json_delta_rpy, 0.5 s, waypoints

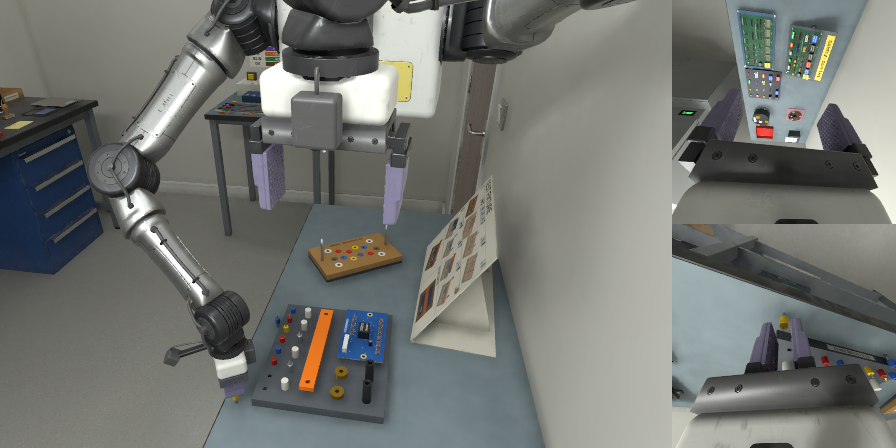R 386 -169 54, -1 0 -100, -82 -57 0, 20. L 609 90 607, 0 0 -100, 0 100 0, 94. Base. Camera 948 179 779, -84 -21 -50, -24 97 0

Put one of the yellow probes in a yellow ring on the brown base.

{"right": {"position": {"x": 0.0, "y": -0.2, "z": -24.2}}, "left": {"position": {"x": -0.2, "y": -0.2, "z": -0.2}}, "base": {"forward": -0.3, "left": 0.0, "turn_left": 0.0}}
